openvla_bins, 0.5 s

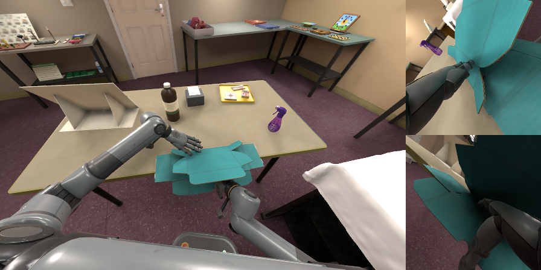R 43 210 643, -21 36 91, -43 -87 24, 96, tips 16 -37 106, 32 129 106, 6 131 107, -20 129 105. L -116 76 690, -8 57 82, -100 -5 -6, 29, tips 59 -103 74, 34 -144 94, 6 -153 101, -22 -144 97. Base. Head 6 49. Camera 1308, 0 -66 -75

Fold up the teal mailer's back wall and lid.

128 128 128 128 128 128 255 129 128 127 128 128 128 128 128 128 128 129 126 128 131 127 128 127 127 70 127 128 128 128 129 130 128 128 128 128 128 128 128 128 128 128 128
